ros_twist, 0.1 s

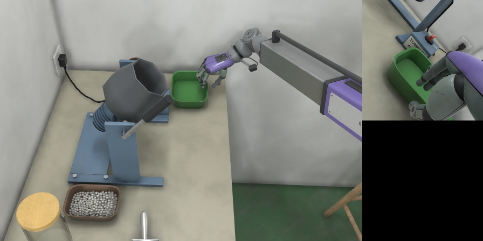R 501 -654 55, 24 0 -97, 94 27 23, 28, tips 15 25 122, 21 68 123, 4 69 123, -12 69 120, -27 71 107. Camera 575 469 1010, 1 -70 -71, -100 -4 2

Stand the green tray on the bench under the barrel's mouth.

twist: {linear: {x: 0.012, y: 0.003, z: -0.066}, angular: {x: 0.00, y: 0.00, z: 0.00}}
gripper: {position: 0.020}
thumb: {thumb_x: 0.000, thumb_y: 0.011, thumb_z: 0.000}
index: {index_x: 0.000, index_y: -0.016, index_z: -0.005}
middle: {middle_x: 0.000, middle_y: -0.014, middle_z: 0.000}
ring: {ring_x: 0.000, ring_y: -0.017, ring_z: 0.000}
little: {little_x: -0.001, little_y: -0.011, little_z: 0.000}
